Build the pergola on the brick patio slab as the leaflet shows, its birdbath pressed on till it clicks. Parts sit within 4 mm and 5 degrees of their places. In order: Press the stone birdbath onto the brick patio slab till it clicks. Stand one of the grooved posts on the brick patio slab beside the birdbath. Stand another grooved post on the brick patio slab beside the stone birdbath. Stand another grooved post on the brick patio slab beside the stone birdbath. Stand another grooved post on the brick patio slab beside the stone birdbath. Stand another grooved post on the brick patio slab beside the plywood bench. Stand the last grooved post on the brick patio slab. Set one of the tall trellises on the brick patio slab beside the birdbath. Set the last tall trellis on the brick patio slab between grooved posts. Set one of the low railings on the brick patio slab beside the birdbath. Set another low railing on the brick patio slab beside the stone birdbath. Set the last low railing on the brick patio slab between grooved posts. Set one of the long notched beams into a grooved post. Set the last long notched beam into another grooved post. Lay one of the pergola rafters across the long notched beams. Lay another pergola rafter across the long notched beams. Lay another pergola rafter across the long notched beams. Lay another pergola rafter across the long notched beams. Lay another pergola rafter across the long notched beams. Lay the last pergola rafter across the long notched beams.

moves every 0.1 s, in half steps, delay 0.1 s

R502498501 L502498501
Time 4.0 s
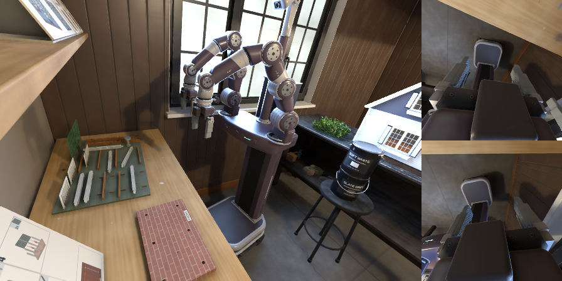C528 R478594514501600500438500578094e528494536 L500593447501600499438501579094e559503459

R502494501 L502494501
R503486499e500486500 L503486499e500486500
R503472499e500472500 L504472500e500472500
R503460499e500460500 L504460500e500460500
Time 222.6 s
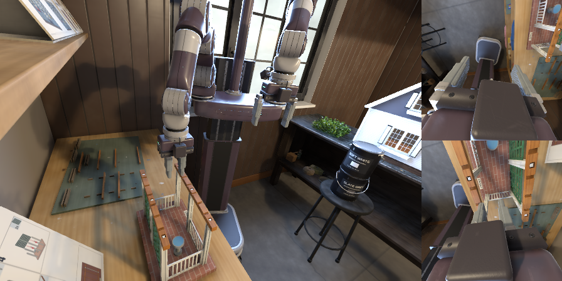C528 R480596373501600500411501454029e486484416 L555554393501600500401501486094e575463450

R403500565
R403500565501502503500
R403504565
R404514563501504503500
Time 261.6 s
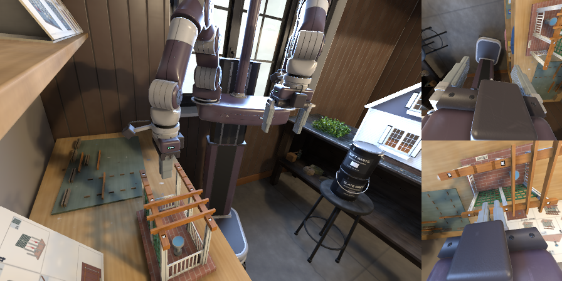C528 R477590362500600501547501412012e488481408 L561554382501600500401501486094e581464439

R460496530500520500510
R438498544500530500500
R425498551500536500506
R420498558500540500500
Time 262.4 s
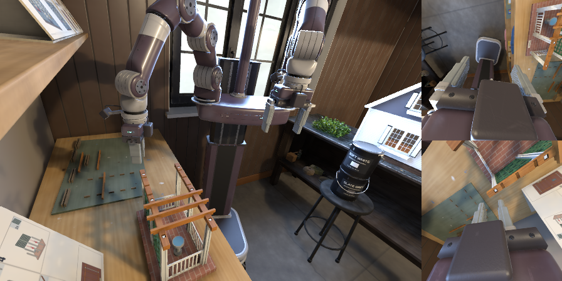C528 R451590379501600500503500400028e474478417 L561554382501600500401501486094e581464439

R416500558501540503500
R419506555501540503500
R425514551501542503500
R433528548502542501500
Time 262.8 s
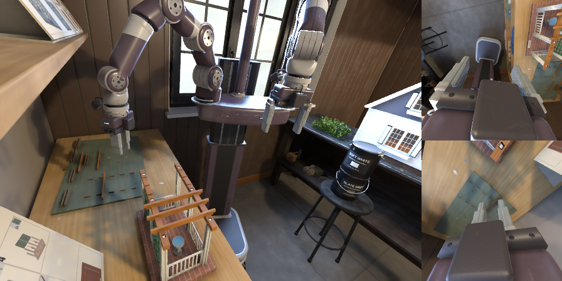C528 R432592392501600500470500405028e462480424 L561554382501600500401501486094e581464439

R438542544502540501500
R444558540499540502500
R448570535499542502500
R453578533501542503500
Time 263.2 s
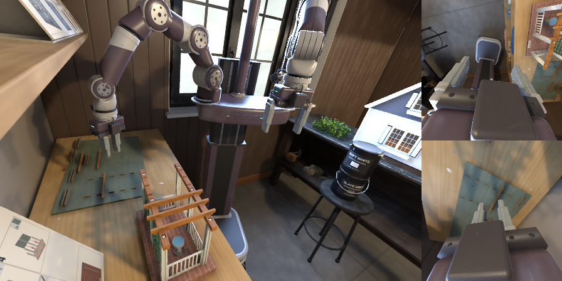C528 R419603400502600500443501418028e451489425 L561554382501600500401501486094e581464439

R454580532501540503500
R454580532499540502500
R456580532499540502500
R456582532501540503500
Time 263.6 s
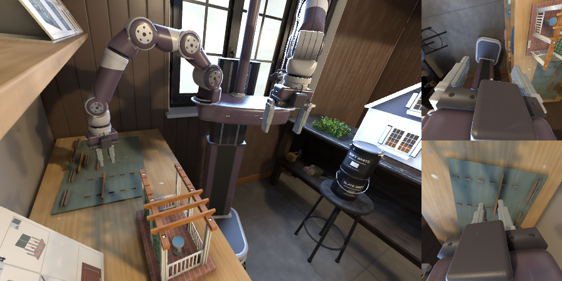C528 R411618405502600500424501435028e444500426 L561554382501600500401501486094e581464439

R457578531501540503500
R464566525499534502500
R474548519498524504500
R486526511498514504500
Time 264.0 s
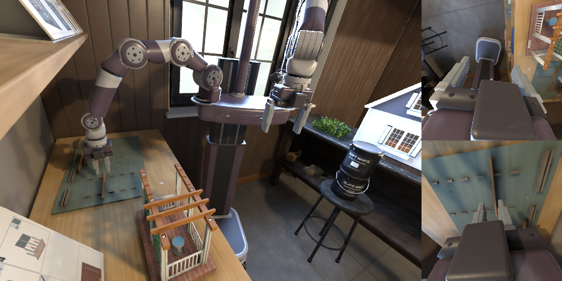C528 R403633410502600500410502456028e436515428 L561554382501600500401501486094e581464439

hold
hold
hold
hold
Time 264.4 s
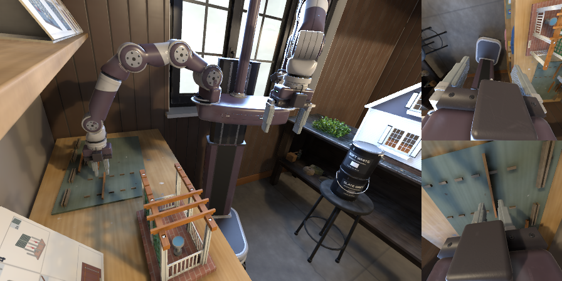C528 R402636411500600500408500460028e434518429 L561554382501600500401501486094e581464439

hold
R500498500
R501498498
hold
hold
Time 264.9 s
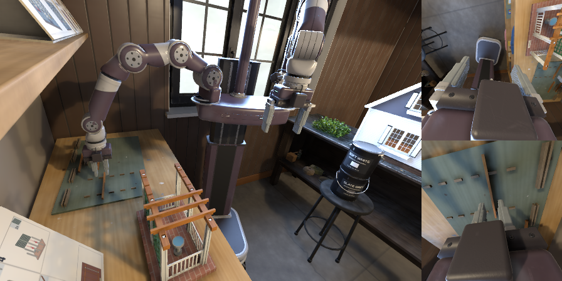C528 R401636411500600500408500460028e434519429 L561554382501600500401501486094e581464439

hold
R500518504500500500486
R499536506
R501546507
R502544505
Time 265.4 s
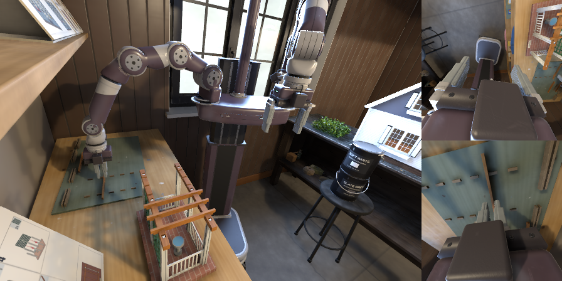C528 R401640411501600500408500460014e434522428 L561554382501600500401501486094e581464439

R502540505501500503500
R501532503
R502518501
hold
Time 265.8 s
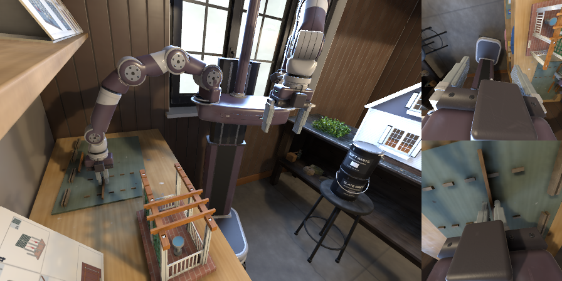C528 R401649412500600500408500460014e433531428 L561554382501600500401501486094e581464439

hold
R503496504500500500486
hold
hold
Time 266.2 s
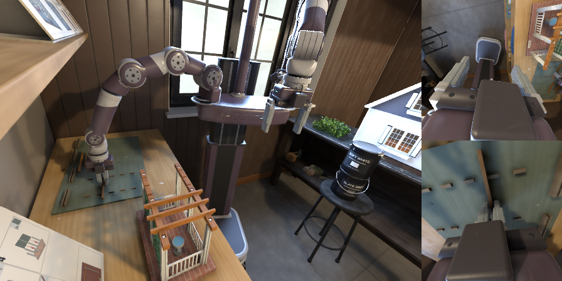C528 R401649412500600500408500460005e433531428 L561554382501600500401501486094e581464439

hold
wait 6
R503472504
R505446503500498500500
R514428493500488500500
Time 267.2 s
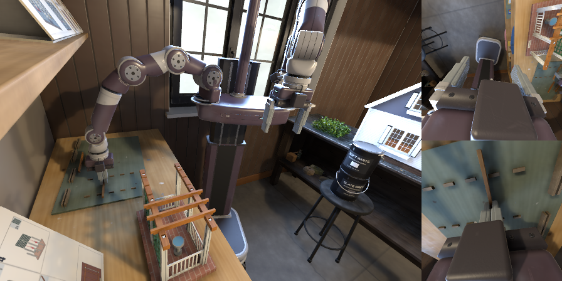C528 R401646412500600500409500460005e433530428 L561554382501600500401501486094e581464439

R527426484500476500500
R538422476501468498500
R544418472501462498500
R547416471499460497500
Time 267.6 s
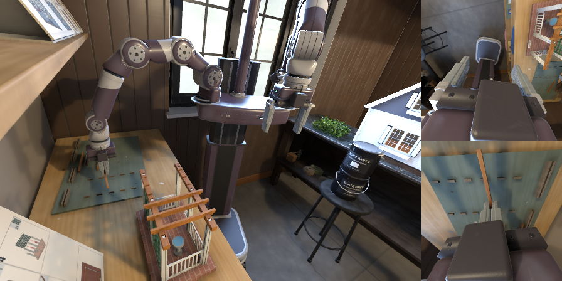C528 R407631408499600500417500444005e437515426 L561554382501600500401501486094e581464439

R548416472499460497500
R548416474501460498500
R548416474501458498500
R549418470501458498500
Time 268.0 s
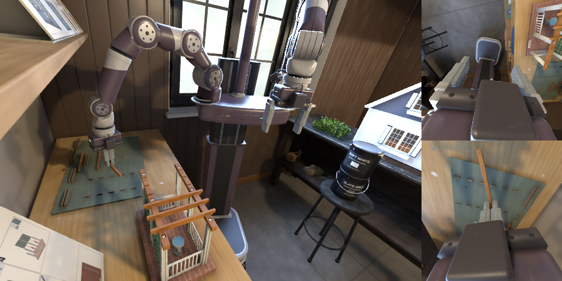C528 R417614402499600500437500423005e446499424 L561554382501600500401501486094e581464439

R553424467501460498500
R556436464501460498500
R562448461499458497500
R569464455499458497500
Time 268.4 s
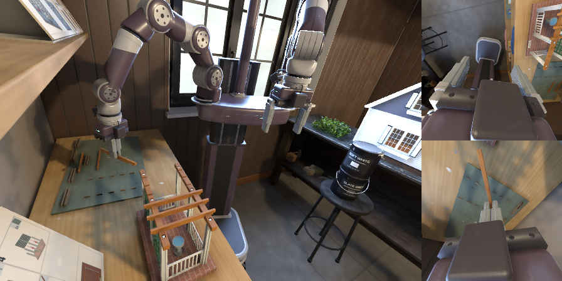C528 R429599394500600500465500406005e459485422 L561554382501600500401501486094e581464439

R575476453499458497500
R581488450500458500500
R584494447500460500500
R585496445498460499500
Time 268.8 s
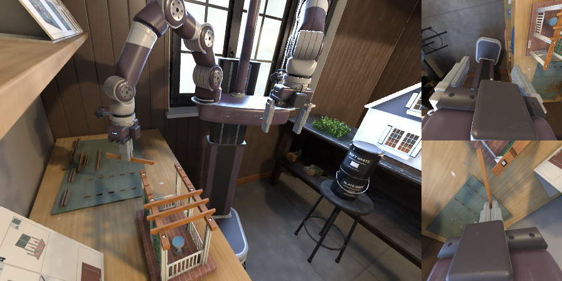C528 R445596383499600501494501400005e469482417 L561554382501600500401501486094e581464439

R584496447499460497500
R584498447499458497500
R585498445499458497500
R584498447498460499500
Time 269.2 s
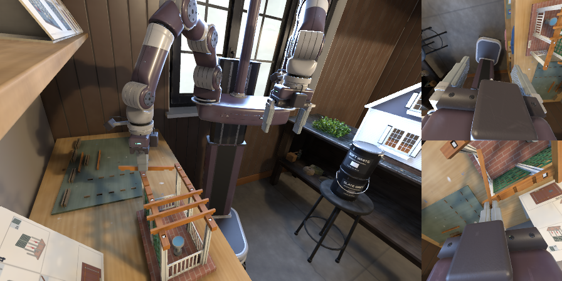C528 R459596373500600501519501402005e476482412 L561554382501600500401501486094e581464439

R584498449498460499500
R570498458498466499500
R552496469499476497500
R530496483499486497500
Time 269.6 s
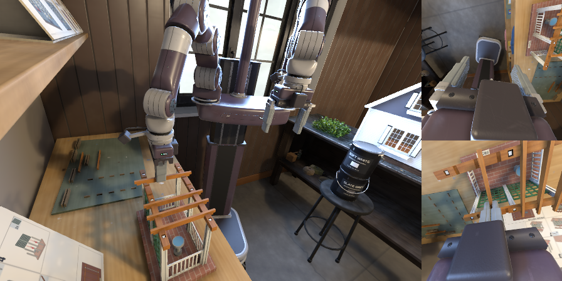C528 R474596363500600501544501410005e485484407 L561554382501600500401501486094e581464439

hold
hold
hold
R502514501
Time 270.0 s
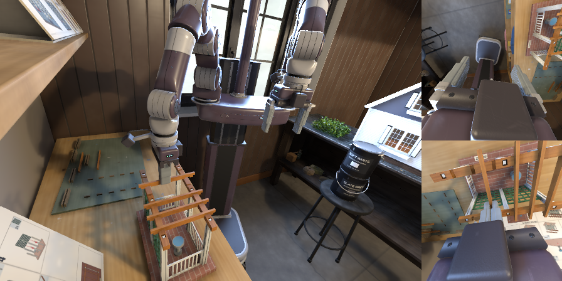C528 R477596362501600501547500412005e487485406 L561554382501600500401501486094e581464439

R502526501497500501510
R501522503497500501507
hold
R501498503
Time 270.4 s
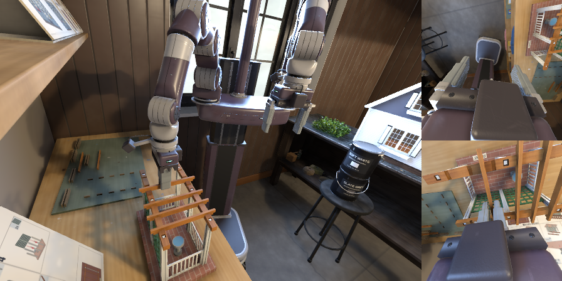C528 R477600362501600500547500412012e486487404 L561554382501600500401501486094e581464439

hold
R506504501
R509512500502502501500
R512510497
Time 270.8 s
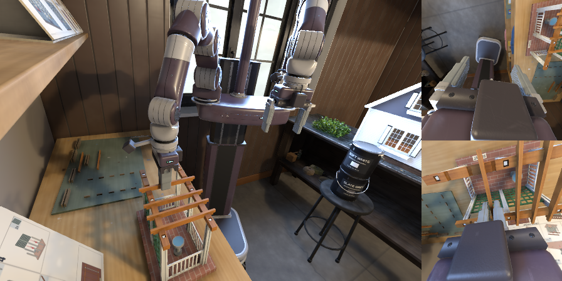C528 R477601362501600500547500412012e487487404 L561554382501600500401501486094e581464439

R514504498
R516500499
R516498499
R514496498
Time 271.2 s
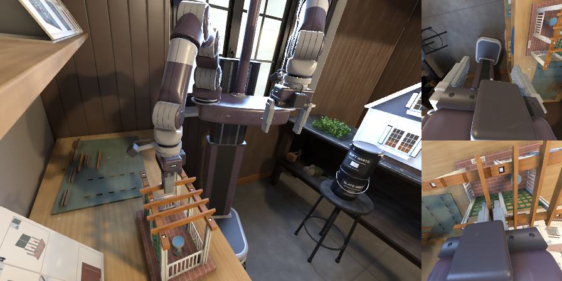C528 R480602361500600501546501411012e488489402 L561554382501600500401501486094e581464439

R514498498
R512498497
R511498494
R509498495
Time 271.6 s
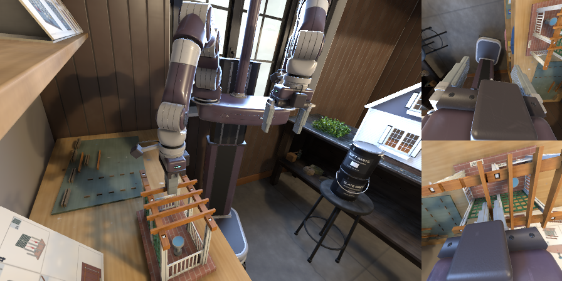C528 R482602360500600501546500411012e490489402 L561554382501600500401501486094e581464439

R507498499
R500494504
R494486508
R489474510
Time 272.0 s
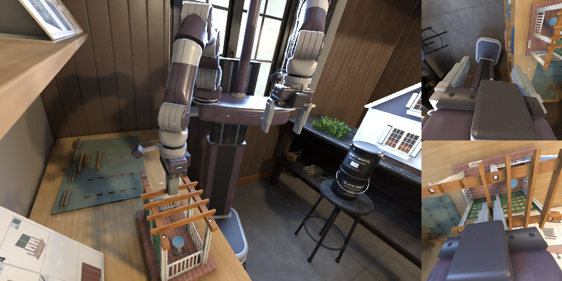C528 R482601360500600501546500411012e490488402 L561554382501600500401501486094e581464439

R482462514
R471456533
R463458551
R465464552
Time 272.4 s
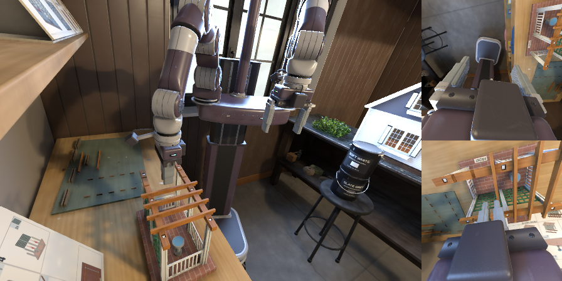C528 R476593365500600500546500411012e487481409 L561554382501600500401501486094e581464439

R473472543
R485484526
hold
hold
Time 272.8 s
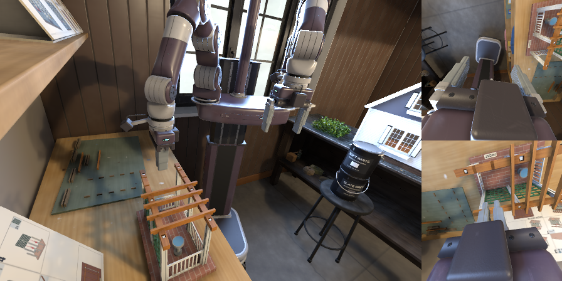C528 R473590371501600500546500411012e485478413 L561554382501600500401501486094e581464439

hold
R486506520500508500503
R467514542500518500508
R449522562500528500500
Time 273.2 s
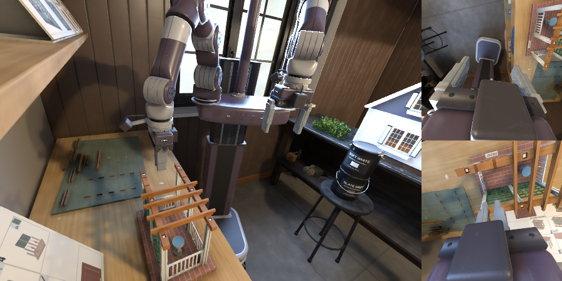C528 R469592374501600501541500409020e483478414 L561554382501600500401501486094e581464439

R439526573499536502504
R434532580499538502500
R433532581500538500505e445506518 Le499502497
R433530581502540501500
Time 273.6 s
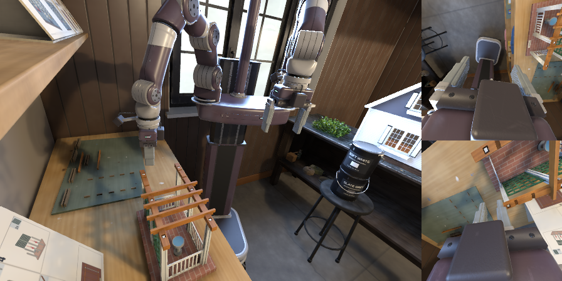C528 R456598390501600500516500401029e473479419 L561554382501600500401501486094e581464439

R433530581501540503500
R432532583501540503500
R432532583501540503500
R431530582501540503500
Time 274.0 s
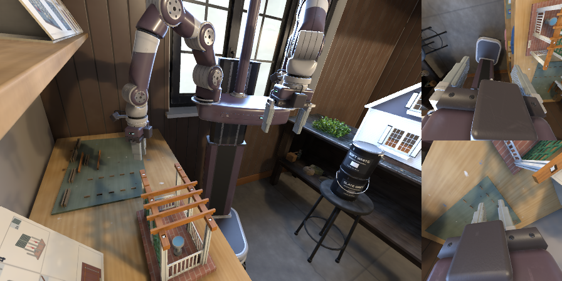C528 R442605406501600500487500401029e461482425 L561554382501600500401501486094e581464439

R431530582501538503500
R432530583502538501500
R432530583502540501500
R432530583501540503500
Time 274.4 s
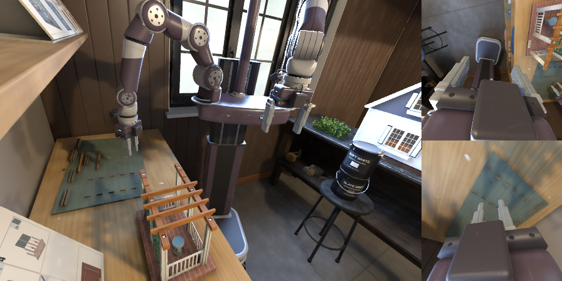C528 R428611422501600500460500408029e449488435 L561554382501600500401501486094e581464439

R431532582501540503500
R431532582501540503500
R432530585501540503500
R432530585501540503500
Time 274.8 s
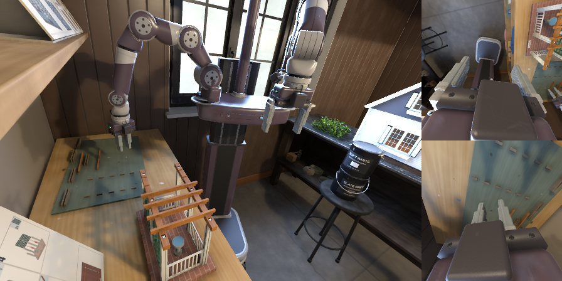C528 R415618437501600499439500421029e441494443 L561554382501600500401501486094e581464439

R432530583502540501500
R431530581502538501500
R431530581501538503500
R423530575501538503500
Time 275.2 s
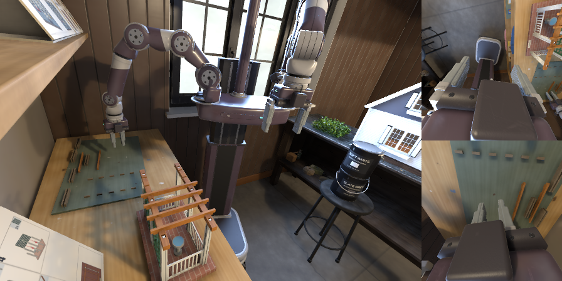C528 R399625455501600499417500444029e431505458 L561554382501600500401501486094e581464439

R417530559501536503500
R409528519502524501500
R408526484
R424526469501502503500
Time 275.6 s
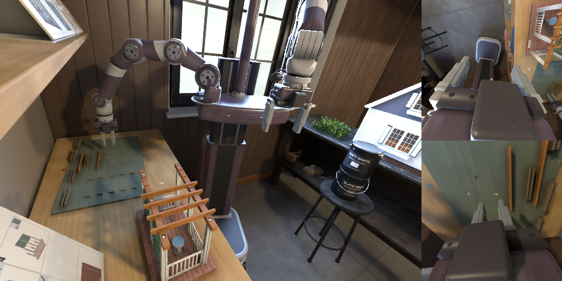C528 R383631461501600499409501459029e426516463 L561554382501600500401501486094e581464439

R446526473
R472516485
R490504493501500503500
hold
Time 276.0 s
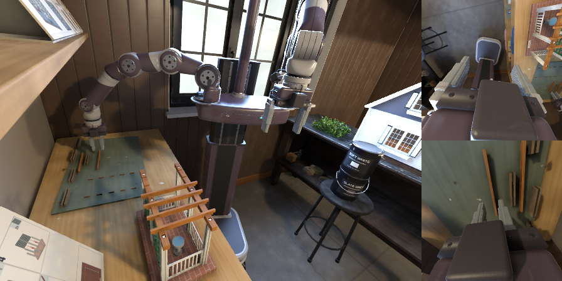C528 R373636457501600500408501460029e423529460 L561554382501600500401501486094e581464439

hold
hold
hold
hold
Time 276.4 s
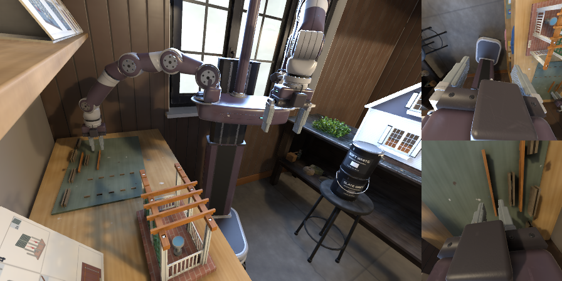C528 R373636457500600500408500460029e423529459 L561554382501600500401501486094e581464439

R503498499
R503498499
hold
hold
R503518499500500500485
